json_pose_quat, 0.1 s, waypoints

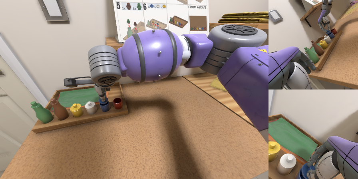R 554 13 100, 8 7 -99, 99 7 8, 6, tips 15 36 124, 24 57 125, 6 57 125, -10 43 56. L 414 389 98, 24 -24 -94, -66 67 -34, 51, tips 15 -14 124, 21 -80 125, 4 -80 125, -13 -81 122. Base. Head -17 36. Camera 214 -26 370, 77 -24 -59, -29 -96 0
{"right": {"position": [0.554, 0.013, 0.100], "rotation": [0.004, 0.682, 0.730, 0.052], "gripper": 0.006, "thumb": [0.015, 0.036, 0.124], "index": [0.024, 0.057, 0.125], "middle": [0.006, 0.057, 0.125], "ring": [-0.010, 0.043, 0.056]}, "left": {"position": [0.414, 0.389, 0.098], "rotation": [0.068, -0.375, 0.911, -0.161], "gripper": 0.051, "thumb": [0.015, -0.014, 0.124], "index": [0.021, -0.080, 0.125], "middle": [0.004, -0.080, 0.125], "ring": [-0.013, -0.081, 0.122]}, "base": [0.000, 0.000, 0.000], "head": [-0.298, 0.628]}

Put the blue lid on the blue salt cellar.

{"right": {"position": [0.554, 0.012, 0.101], "gripper": 0.000, "thumb": [0.016, 0.047, 0.121], "index": [0.023, 0.051, 0.123], "middle": [0.006, 0.051, 0.123]}, "left": {"position": [0.415, 0.389, 0.098], "rotation": [0.066, -0.381, 0.908, -0.159], "gripper": 0.050, "index": [0.021, -0.079, 0.125], "middle": [0.004, -0.079, 0.125], "ring": [-0.013, -0.079, 0.122]}, "base": [0.000, 0.000, 0.001], "head": [-0.289, 0.630]}
